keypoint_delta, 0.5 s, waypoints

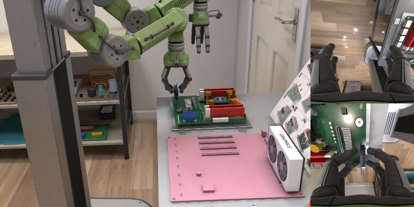R 57 513 1290, -1 100 1, -100 -1 0, 21, tips 18 -18 146, 18 19 146, -18 19 146, -18 -18 147. L 174 420 1534, 0 100 0, 6 0 -100, 126, tips 18 74 147, 18 -74 147, -18 -74 147, -18 74 147. Base. Camera 588, -2 41 91, 100 4 0

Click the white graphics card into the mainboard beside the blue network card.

R505479487524500501475499500t500486500i500513500m500513500r500486500 L500500500500500500501500500 B500501500
